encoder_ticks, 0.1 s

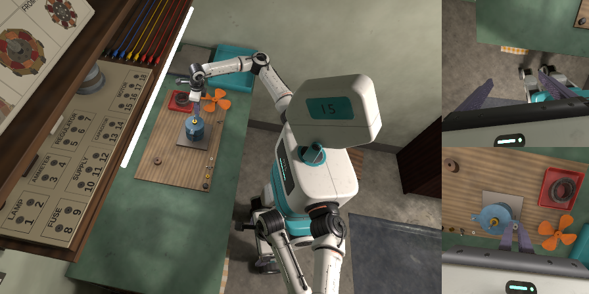R joints 111 72 -108 89 -84 92 -149, 453 -465 1002, 0 0 -100, -26 -97 0, 14. L joints 114 67 -83 138 118 -101 75, 272 240 1080, 0 0 -100, 0 -100 0, 128. Torso joints 388. Base. Camera 484 462 2103, -10 -53 -84, -99 9 6
3308,2864,822,3059,1095,3097,355,14,3342,2805,1098,3618,3388,896,2900,128,388,0,0,2048

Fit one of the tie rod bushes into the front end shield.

3295,2866,819,3062,1090,3081,355,0,3342,2805,1098,3618,3388,896,2900,128,388,0,0,2048
